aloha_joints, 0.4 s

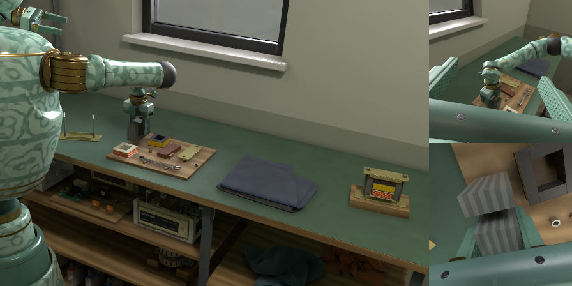R joints 88 40 -103 84 -120 84 32, 526 -252 65, 0 -1 -100, -17 -98 1, 40. L joints 113 50 -87 136 60 -27 -126, 401 -12 471, 38 -91 -18, -92 -35 -15, 110. Torso joints 342. Base. Camera -1065 -927 815, 89 20 -42, 25 -97 7
[1.965, 0.877, -1.519, 2.371, 1.055, -0.466, -2.206, 1.00, 1.529, 0.703, -1.806, 1.471, -2.098, 1.458, 0.558, 0.36, 0.342, 0.000, 0.000, 0.000]

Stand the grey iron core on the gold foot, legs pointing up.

[1.963, 0.881, -1.516, 2.378, 1.052, -0.469, -2.202, 1.00, 1.581, 0.721, -1.805, 1.515, -2.091, 1.508, 0.549, 0.27, 0.343, 0.000, 0.000, 0.000]
